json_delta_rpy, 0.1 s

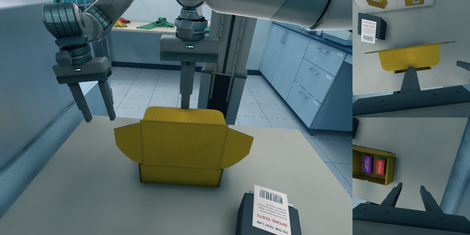R 551 -306 162, -4 13 -99, 28 -95 -14, 63. L 508 -60 235, 0 0 -100, 28 -96 0, 0. Base. Camera 954 46 488, -80 -23 -55, -30 95 4

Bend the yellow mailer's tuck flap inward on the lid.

{"left": {"position": {"x": 2.8, "y": 0.3, "z": -4.1}}}
